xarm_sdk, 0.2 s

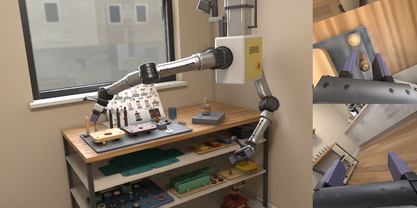R -98 238 682, -7 100 5, 85 8 -52, 94. L 668 611 909, 40 30 -86, 60 -80 0, 38. Base. Camera -733 1728 1344, 62 -76 -21, -78 -62 -6
right.set_servo_cartesian([-97.6, 237.8, 681.6, -84.7, -58.4, -0.7])
right.set_gripper_position(850)
left.set_servo_cartesian([668.2, 610.7, 908.7, 179.7, -30.2, 37.1])
left.set_gripper_position(339)
base.move(0.0, 0.0, 0.0)

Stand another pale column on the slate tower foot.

right.set_servo_cartesian([-97.5, 237.8, 681.6, -84.7, -58.4, -0.6])
left.set_servo_cartesian([668.2, 610.8, 908.7, 179.8, -30.3, 37.1])
left.set_gripper_position(0)
base.move(-0.1, 0.1, 0.0)
